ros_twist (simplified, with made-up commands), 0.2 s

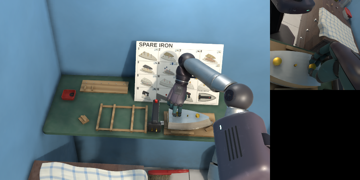R 453 -210 928, 0 0 -100, -44 90 0, 10, tips 16 34 124, 24 58 125, 6 59 125, -10 43 56, -22 42 51. Base. Camera -202 623 2014, 56 -48 -67, -66 -75 0

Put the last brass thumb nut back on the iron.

twist: {linear: {x: 0.001, y: 0.001, z: -0.019}, angular: {x: 0.00, y: 0.00, z: 0.00}}
gripper: {position: 0.000}
thumb: {thumb_x: -0.006, thumb_y: 0.000, thumb_z: 0.000}
index: {index_x: 0.000, index_y: 0.000, index_z: 0.000}
middle: {middle_x: 0.000, middle_y: 0.000, middle_z: 0.000}
ring: {ring_x: 0.000, ring_y: 0.000, ring_z: 0.000}
little: {little_x: 0.000, little_y: 0.000, little_z: 0.000}
cmd_vel: {linear: {x: 0.000, y: 0.000}, angular: {z: 0.00}}
